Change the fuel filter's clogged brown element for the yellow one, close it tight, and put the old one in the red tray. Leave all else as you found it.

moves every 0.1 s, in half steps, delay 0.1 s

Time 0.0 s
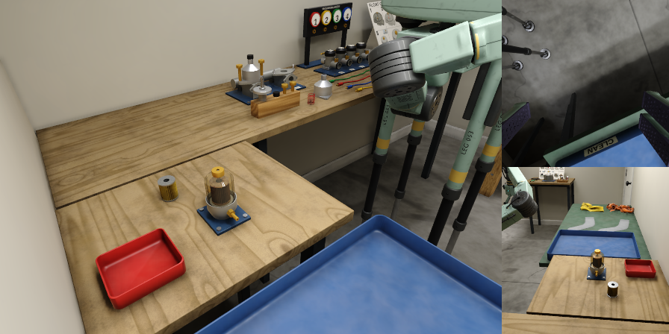C533 R649573365505600496513495401120e569546403

hold
B501501496
B505504484
B510509468
B515513453
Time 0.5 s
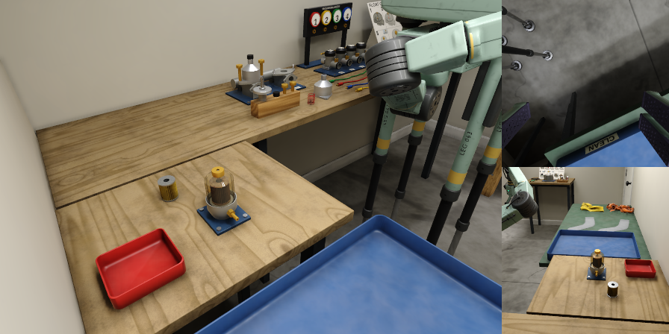C533 R645573365505600496511495401120e567545404

B519516442
B522518435
B524519429
B523518431
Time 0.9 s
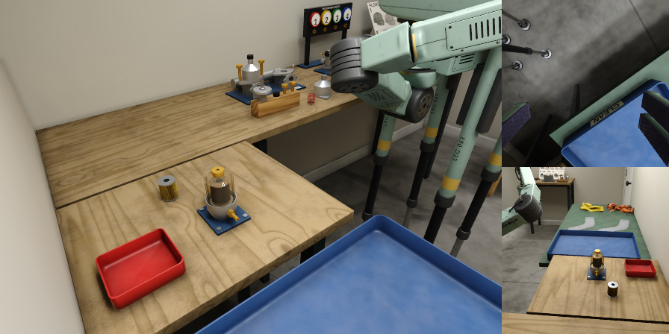C533 R618573359504600495493495400120e550545411

B521517435
B518515444
B514512455
B510509468
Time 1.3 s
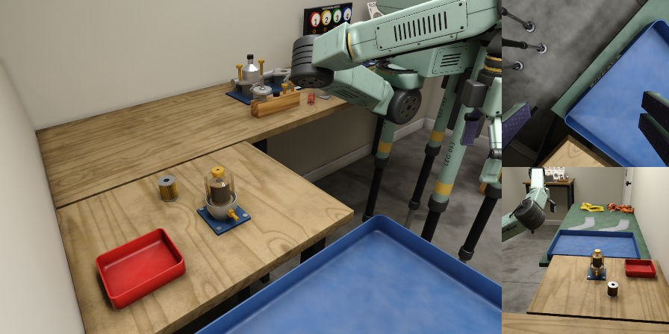C533 R590573359504600494475495403120e532546423

B505504484
hold
hold
hold
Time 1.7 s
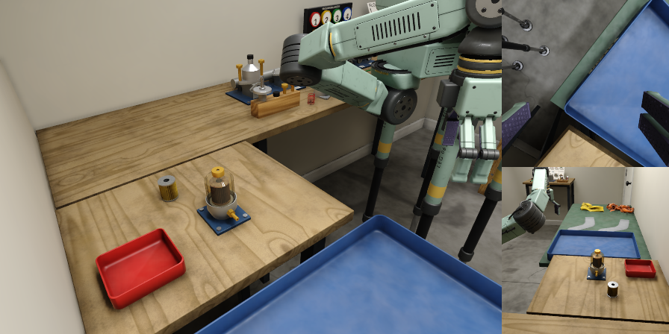C533 R584573360503600494471495404120e527546428

hold
hold
hold
R480496503500508500500
R456492508502518500460
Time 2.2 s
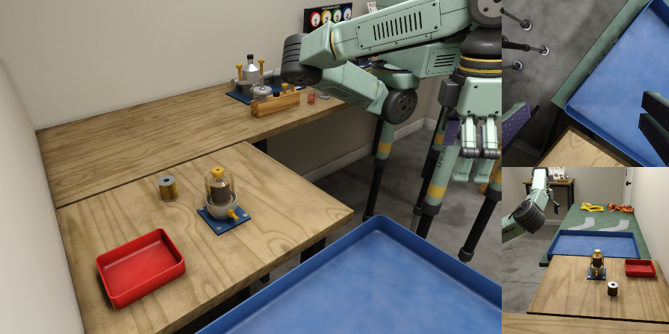C533 R584573360503600494471495404120e527546427

R433486513502528498460
R417482516502532498460
R409480516502536500460
R407478514504538500460
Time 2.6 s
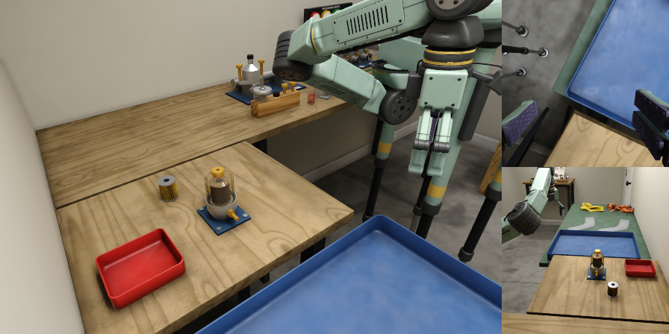C533 R568570363503600495452497413104e523545435

R407478516504538500460
R409478516502538500460
R407476516502538502464
R409474516502538502500
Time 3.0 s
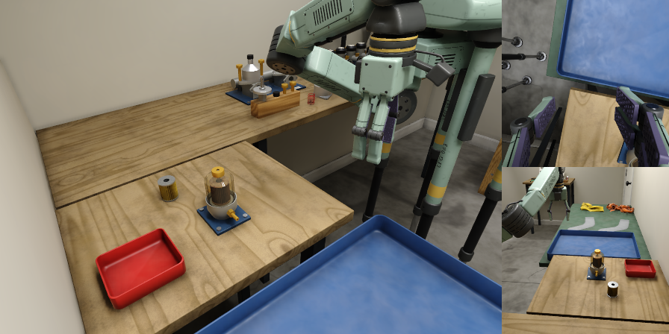C533 R549565367503600496429499429068e521544445

R407474516502540500500
R409476516502538500500
R409478514502538502500
R409482516502536502500
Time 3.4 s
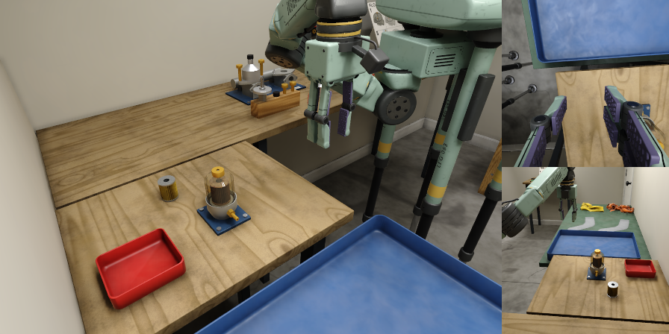C533 R529560370502600497412500452046e521541451

R407494516502536500500
R403504517502538502500
R407516516502538502500
R409524516502538502500
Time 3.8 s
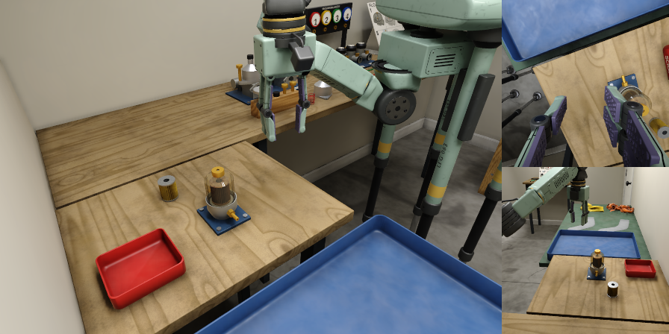C533 R509559374501600498402501478046e521540453

R411534514502538502500
R413538514502538502500
R417540514502536502500
R423538514502534502500
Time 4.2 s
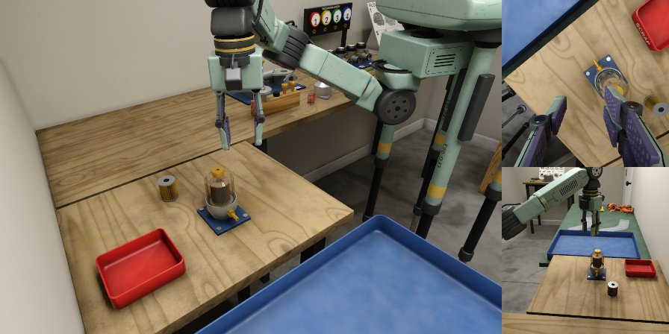C533 R490566377501600500400501506046e520543454

R440530509500528502500
R458522506500518502500
R478510503500510502500
hold
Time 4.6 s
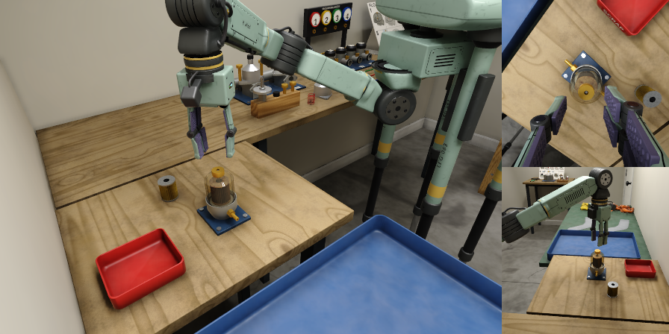C533 R478572379501600500403501524046e518546452

hold
R502500500
R502502500500500500489
R502514500500506500500
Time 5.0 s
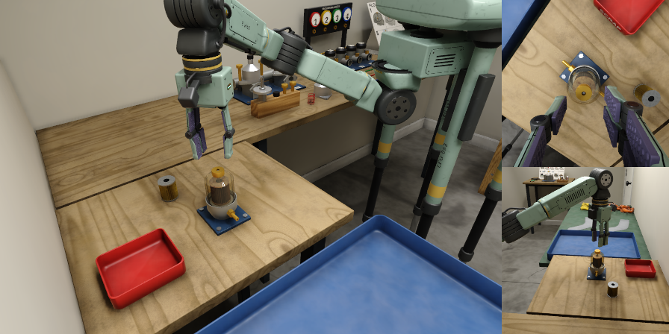C533 R478572379500600500403500525046e518546452

R502528500500514500500
R500540500500522500500
R502546500500524500500
R502540500500520500500
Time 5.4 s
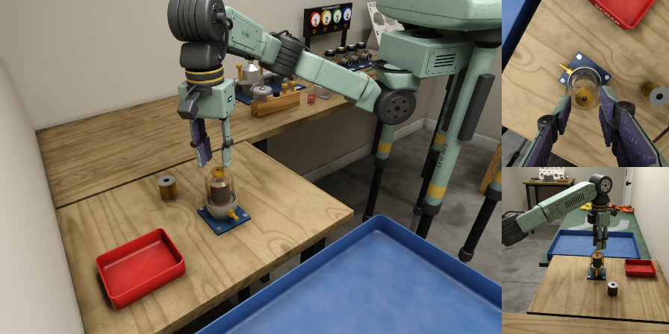C533 R479578379500600500407500536035e517548454

R502526500500518500500
R500514500500532500500
R500506500500550500500
R500500500500570500500
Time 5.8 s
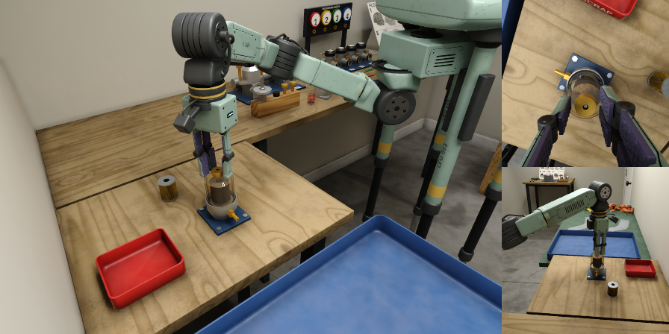C533 R479583379500600500416500554035e516550457

R500498500500586500500
R500498500500596500500
R500500500500594500500
R500500500500580500500
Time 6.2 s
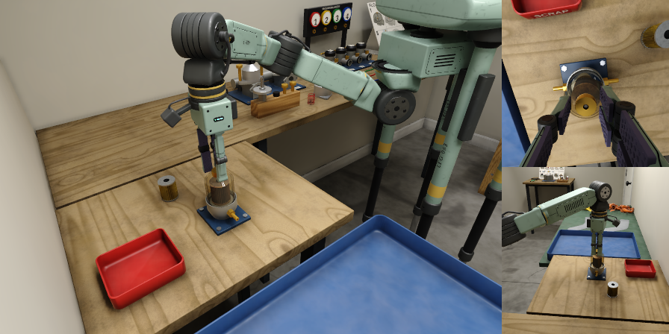C533 R479583379500600500463500593035e517548457

R500500502500562500500
R500498500500536500500
R500500500500512500500
hold
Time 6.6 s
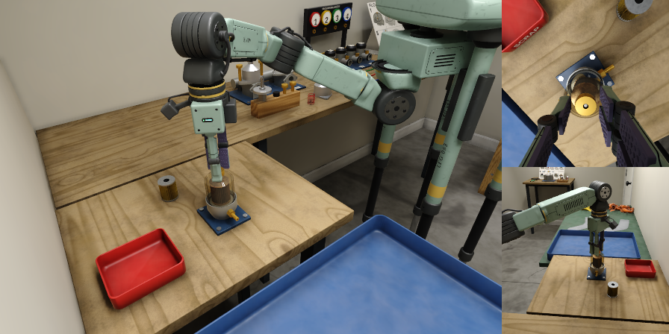C533 R479583379500600500500500600035e518546457

R500502500500500500480
R500500500
hold
hold
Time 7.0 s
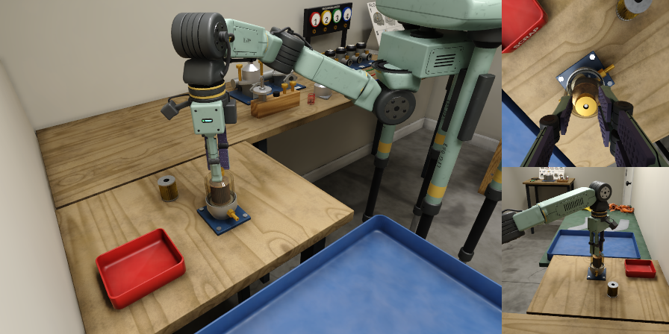C533 R479583379500600500501500600028e518546457

hold
hold
hold
hold
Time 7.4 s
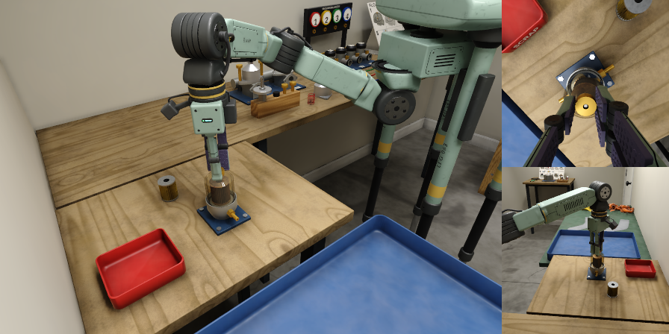C533 R479583379500600500500500600024e518546457

hold
hold
R500500500500474500500
R500500500500444500500
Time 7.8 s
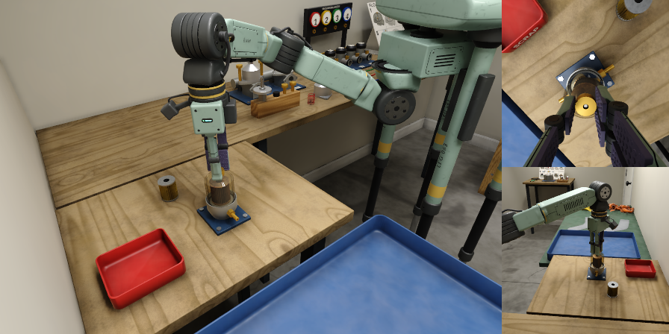C533 R479583379500600500499500600024e518546457

R500500500500416500500
R500500500500398500500
R500500500500388500500
R500500500500390500500
